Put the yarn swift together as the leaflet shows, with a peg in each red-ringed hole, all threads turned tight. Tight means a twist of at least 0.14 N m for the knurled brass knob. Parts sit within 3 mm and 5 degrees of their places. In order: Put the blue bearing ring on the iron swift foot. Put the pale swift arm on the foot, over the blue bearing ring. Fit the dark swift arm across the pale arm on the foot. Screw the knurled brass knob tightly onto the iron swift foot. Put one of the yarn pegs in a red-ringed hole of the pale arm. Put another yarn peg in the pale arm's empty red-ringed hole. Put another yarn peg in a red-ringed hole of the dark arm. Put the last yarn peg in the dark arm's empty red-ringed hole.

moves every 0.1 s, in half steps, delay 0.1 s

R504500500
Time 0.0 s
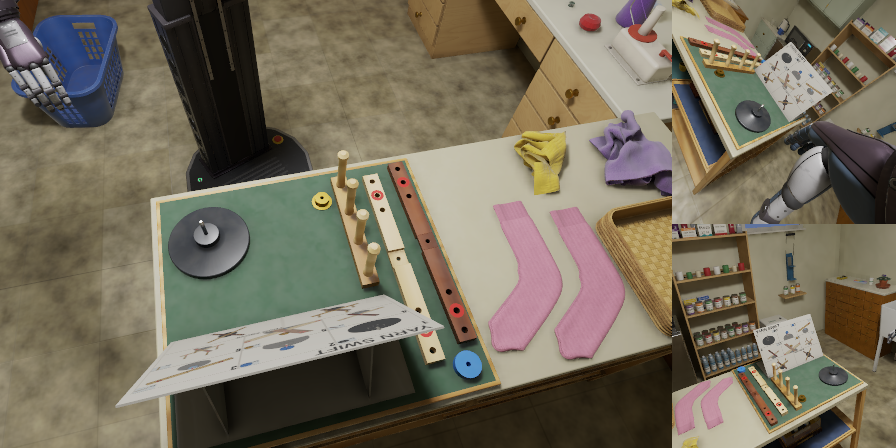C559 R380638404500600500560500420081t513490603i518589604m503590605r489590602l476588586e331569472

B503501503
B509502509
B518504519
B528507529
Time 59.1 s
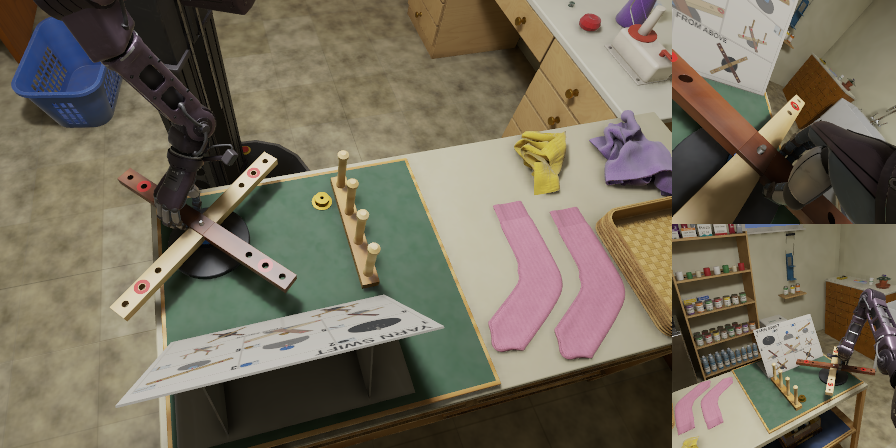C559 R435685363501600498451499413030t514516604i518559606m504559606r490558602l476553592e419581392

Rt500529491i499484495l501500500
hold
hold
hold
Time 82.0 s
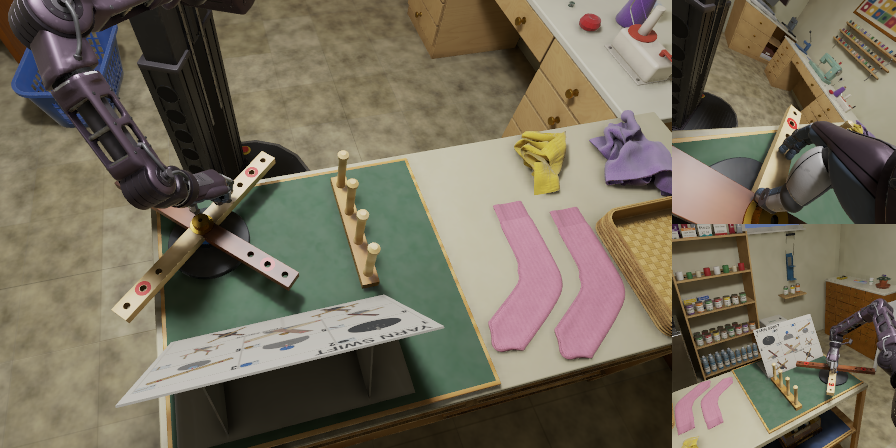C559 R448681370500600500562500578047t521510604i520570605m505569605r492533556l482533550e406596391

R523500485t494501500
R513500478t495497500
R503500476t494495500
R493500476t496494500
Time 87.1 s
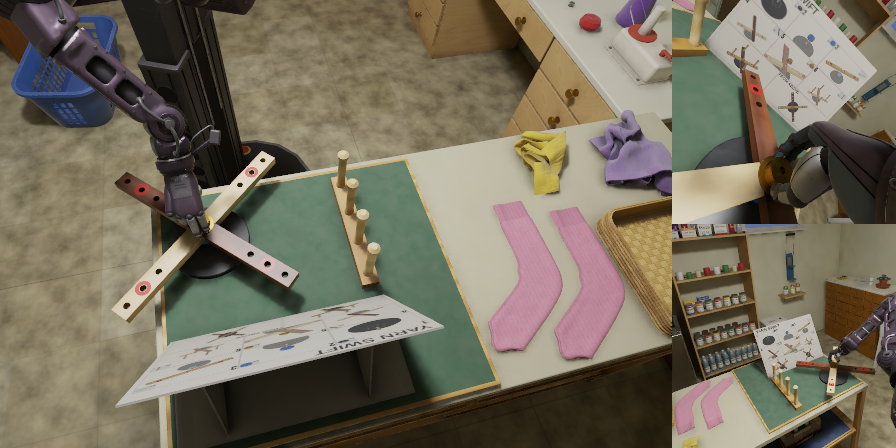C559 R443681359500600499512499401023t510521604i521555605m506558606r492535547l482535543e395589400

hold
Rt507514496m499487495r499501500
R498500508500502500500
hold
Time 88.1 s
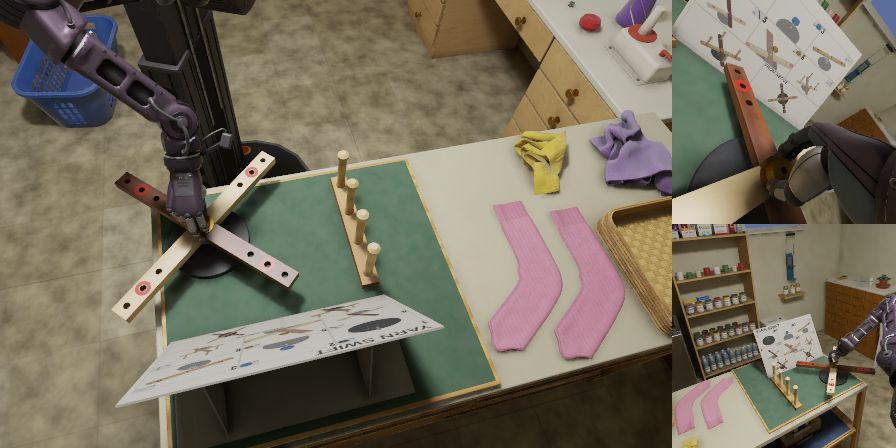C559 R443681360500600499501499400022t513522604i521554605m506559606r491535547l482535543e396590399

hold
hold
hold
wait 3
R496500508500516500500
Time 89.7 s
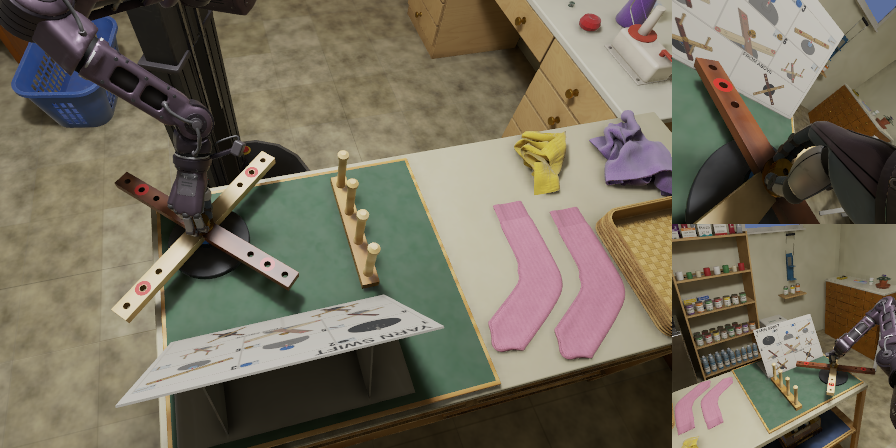C559 R444681359500600500482500402018t517525604i520553605m505559606r491536547l482535543e398592397

Rt497509498m498484494
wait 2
R492500510500500502500t498504499i499496499m500492498
R492500510500496502500t501500500i501500500m501500500
R492500508500496500500t500498500i500502500m500502500
R492496506502496500500t500495500i500503500m500503500
R494478504t498488500i499511499m499508499r500500501l500500501
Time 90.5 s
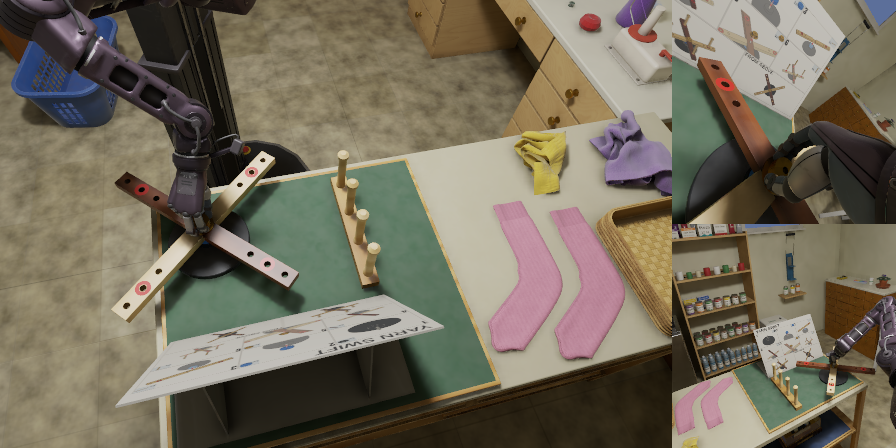C559 R444681360500600499485499401023t518524604i522556606m507563606r491536547l482535543e398592397

R500458504500498500500t497486501i499515499m499510499r500497503l500500503
R516446511498486500500t496489501i498514499m499507499r500499504l500499503
R535444517500472500500i499506500m499501500r500498504l501498505
R559454526500456500500t498498500i499499500m500498500r500500505l500499503
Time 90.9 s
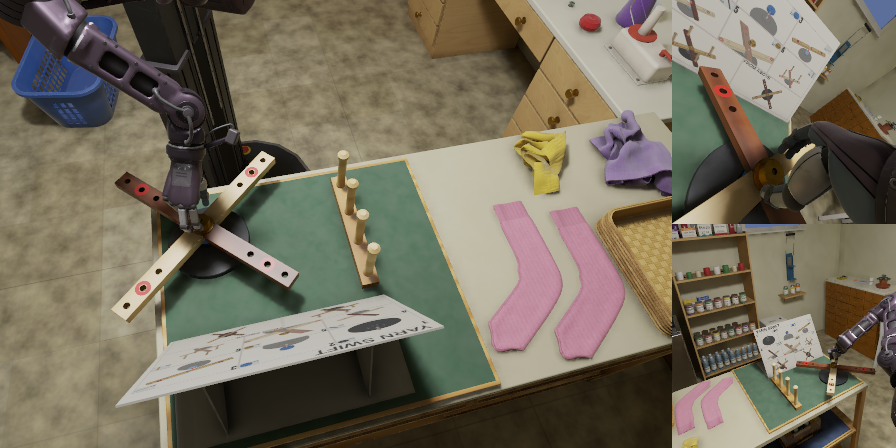C559 R444673361500600500491499400049t514511605i520572605m506572605r491534550l481534546e396586401

R577464537500446500500
R586472543500440500500l500500501
R586478543500438500500r500500502
R584486543500436500500
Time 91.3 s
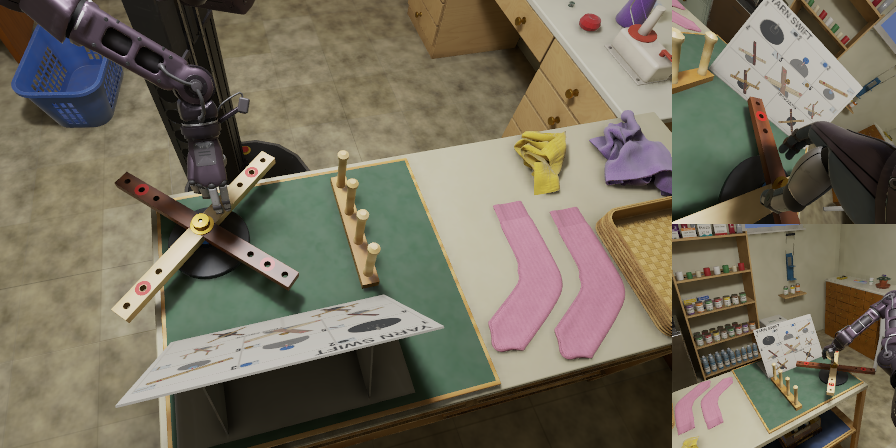C559 R459666368499600500528500404048t513510605i520570605m506570606r491534554l481533549e398584401

R580488541500436500500l501500501
R580490541500436500500
R578492541500438498500
R578492541502438498500l500499501
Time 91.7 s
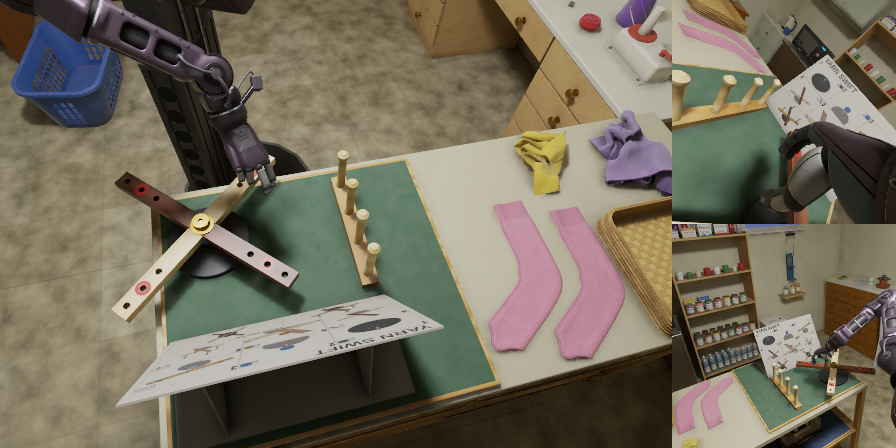C559 R475664376499600499567500425048t513510605i520570605m506570606r492534556l482533550e404583397

R578494541502438500500
R580494541500438500500
R582496541500438498500
R584496543500438498500
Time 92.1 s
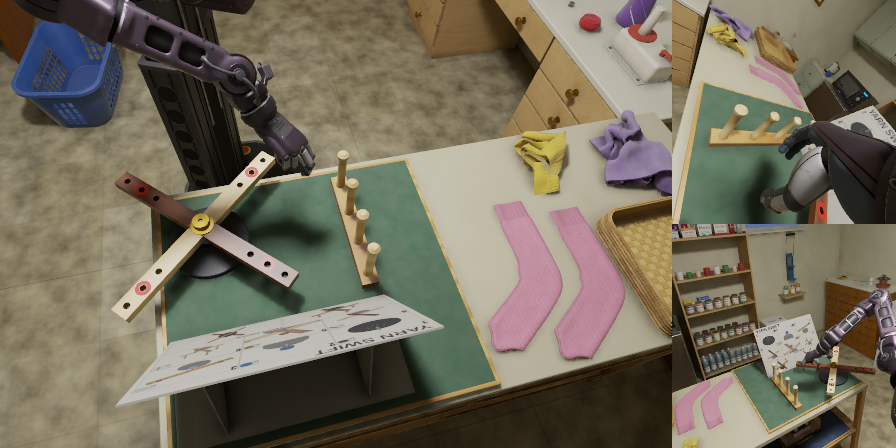C559 R491663385499600499592500461048t513510605i520570605m506570606r492534556l482532550e415582392

R584498545500440500500e583490481
R578500541500448500500
R569504535500458498500
R551508526500470498500
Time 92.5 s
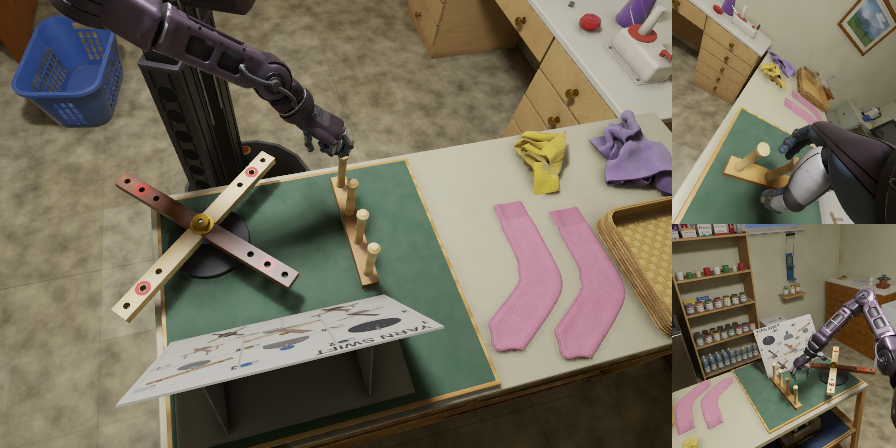C559 R507662393499600499600501498048t513510605i520570605m506570606r492534556l482532550e429583388

R533512517500480500500
R516508511500490500500
hold
hold
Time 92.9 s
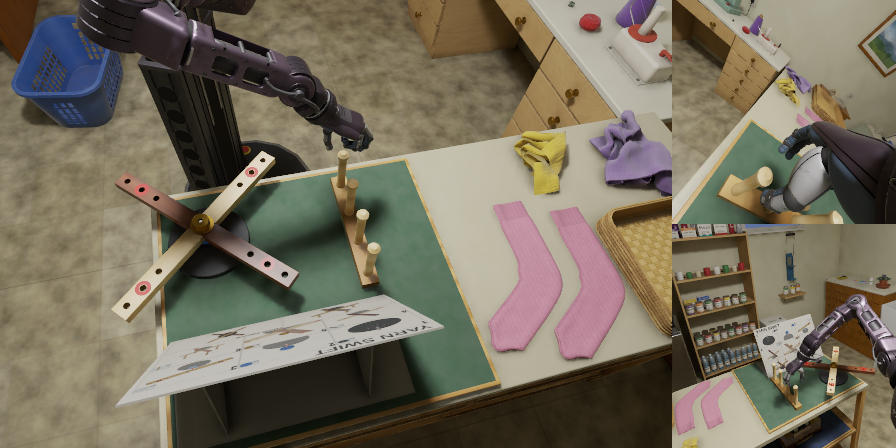C559 R513664396500600500599500511048t513510605i520570605m506570606r492534556l482532550e432588386

hold
hold
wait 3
R500500504
hold
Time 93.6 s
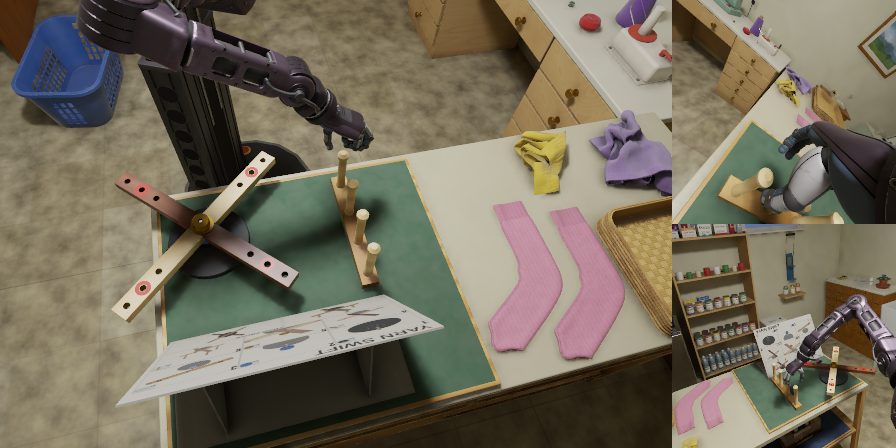C559 R513664396500600500599500511048t513510605i520570605m506570606r492534556l482532550e432588386

hold
R500500502
hold
R500502502t499506500i500494500m500494500
R500516504t499502500i500496501m500495500
R500532504500498500500t500506499i500497500m500497499r500500499l500500499
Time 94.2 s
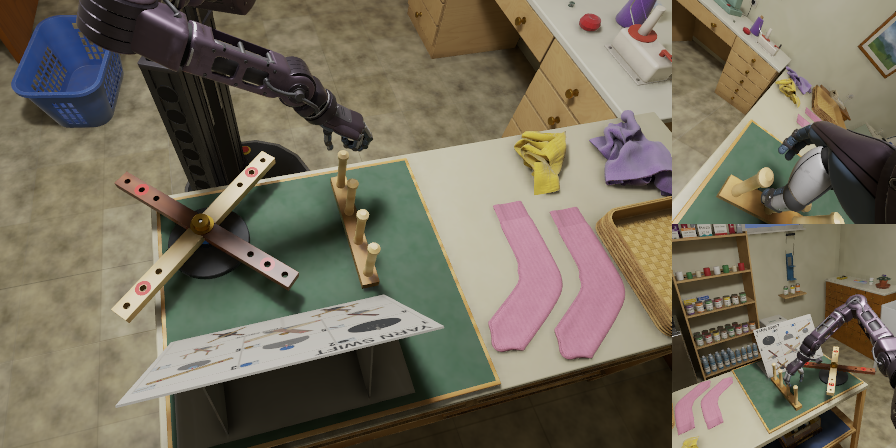C559 R513665396500600499599500511041t513513605i520566605m506566606r492534556l482532550e432589386

R500546504t500504500i500496500m500495500r500500499
R500550502t500504500i500494500m500495500r500499500
R500544502t500503500m500495500r500500501l501500500
R500534502t500504500i500495500m500495500
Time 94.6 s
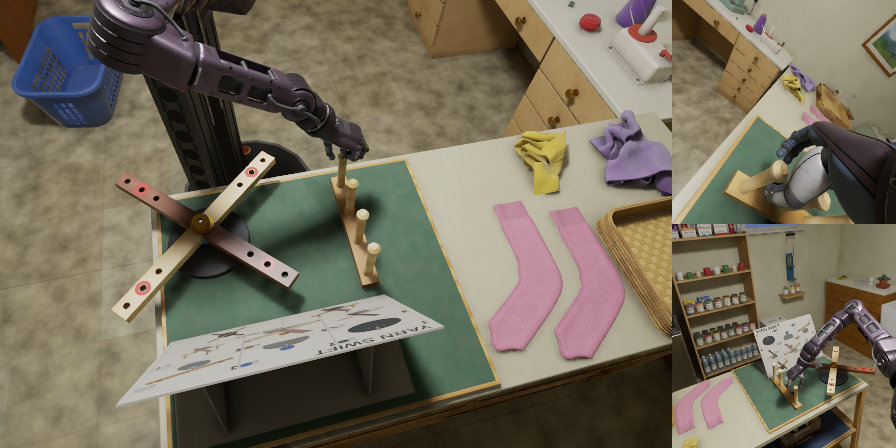C559 R513675396500600500599500512032t513517604i520561606m506561605r492533555l482532550e433597383

R500518504500500500500t500504500
Ri500497499m500498499r500500499
Rt501510498i500494499m500495498r500500498l500501499
Rt500502500i500498500m500499500r500500499l500501500
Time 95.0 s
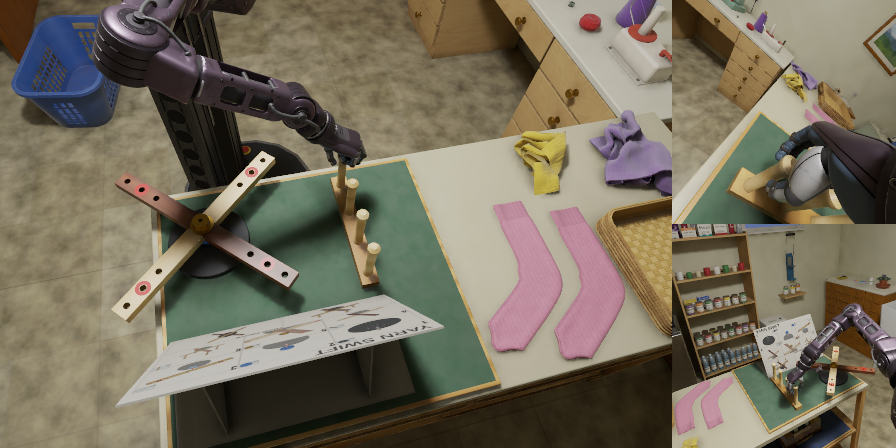C559 R513677396500600500599500512022t513522604i520556605m506557604r492534555l482533550e433599383

Rt500499501i500501501m500501501r500500501l500500501
Rt499501501i500497501m500497501r500500501
Rt499504500i500495500
Rt500506500i500493500m500495500
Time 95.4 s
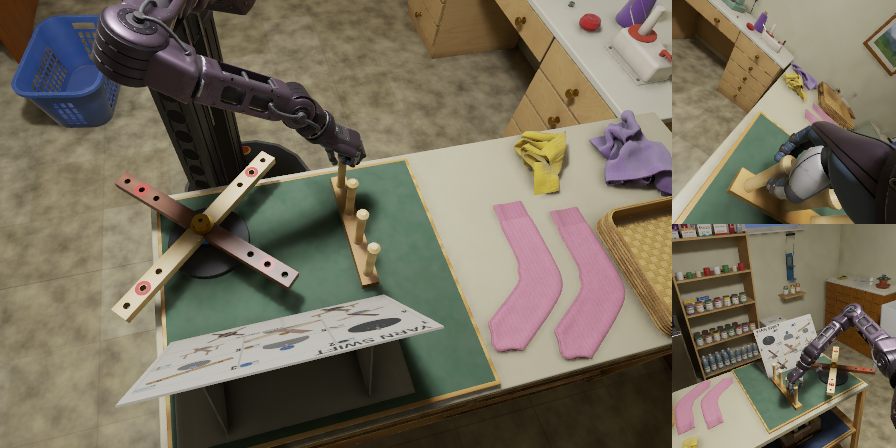C559 R513677396500600500599500512016t513525605i520553606m506554605r492534556l482533550e433599383

Rt500505500i500493500m500495500
Rt500500499i500499500m500495500
Rt501505498i500497498m500498499l500500499
Rt501511497i499496498m499498498r500500498l500500498
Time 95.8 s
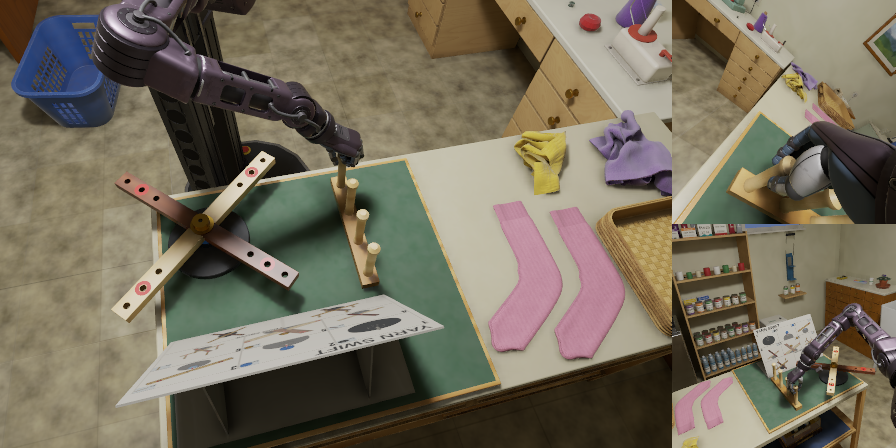C559 R513677396500600500599500512013t512525605i520550606m506551606r492534556l482533550e433599383

Rt501513496i499495498m499497498l501500498
R500488502t501510498i499496499m500497499r500500497l501500498
R500468502m500496498l501500498
R492454504500498500500t501508498r500500498
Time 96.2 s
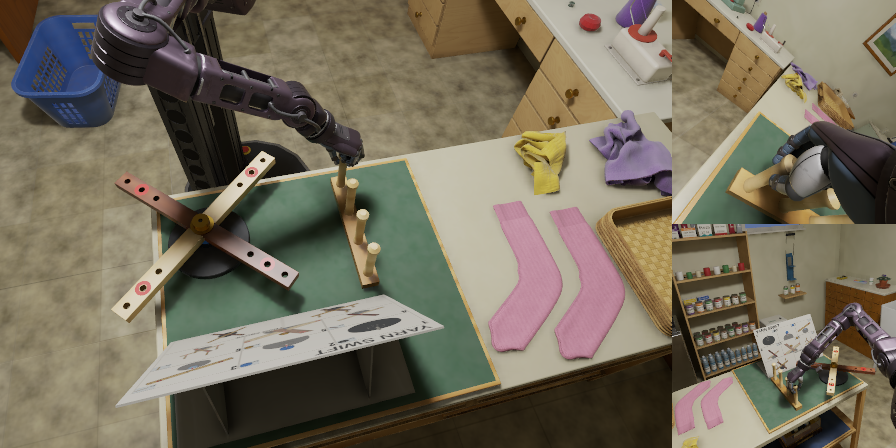C559 R513674396500600500599500512011t512527604i520550606m505552605r492534553l483533548e433596383

R474450503500492500500i499495498r500500498l500500498
R450452498500484500500t501509497r500500498l500500498
R428456495500478500500i499495498m500495498r500500498
R410462496500472500500t501511496i499494498r500500498l500501498
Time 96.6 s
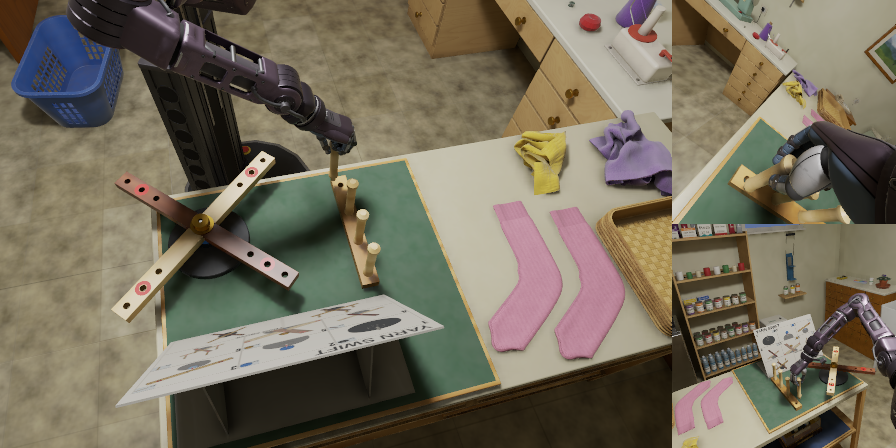C559 R504665395500600500598500521011t512527604i520550605m505552605r492533551l482533545e425586388

R396464498500466502500m500494498r500500498
R386464500502460502500r500501498
R386466500502460502500l500501499
R392470500502462500500e414508547
